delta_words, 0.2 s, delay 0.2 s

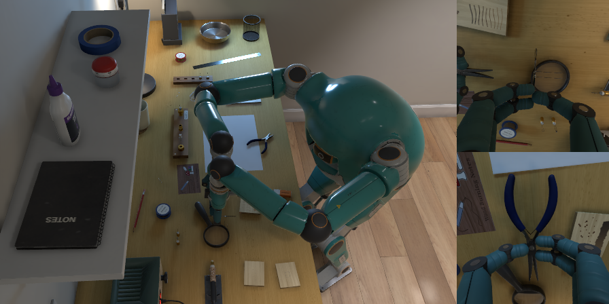R -10 1263 997, -1 100 -1, 100 1 4, 9, tips 0 -15 129, 12 12 130, -12 10 130. L -25 1232 868, -9 100 0, 5 0 -100, 0, tips 0 7 129, 12 -6 131, -12 -6 130. Base. Camera 1294, 1 73 68, 100 -1 0

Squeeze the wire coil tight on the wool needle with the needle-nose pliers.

R right 2 down 17 near 1 ccw 1 close 9t500504499i500496498m500496498 L right 1 down 3 near 1 ccw 1 tipright 1t500498499i500503498m500504497 B500500500
